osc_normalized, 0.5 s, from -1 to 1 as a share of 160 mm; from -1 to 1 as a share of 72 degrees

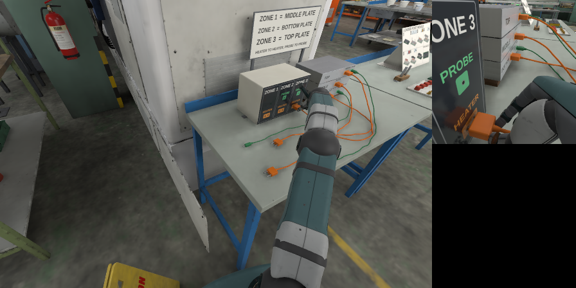R 735 -498 44, 59 15 -79, 19 -98 -4, 3, tips 14 33 124, 16 57 126, 6 44 73. Base. Head -15 42. Camera 19 150 575, 72 -19 -67, -26 -97 0

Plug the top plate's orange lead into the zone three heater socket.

[0.047, 0.023, -0.001, 0.002, -0.003, 0.010, 1.00, 0.003, 0.038, -0.011, 0.008, -0.036, -0.013, 0.000, 0.002, -0.025, -0.001, 0.000, -0.001, 0.000, 0.000]
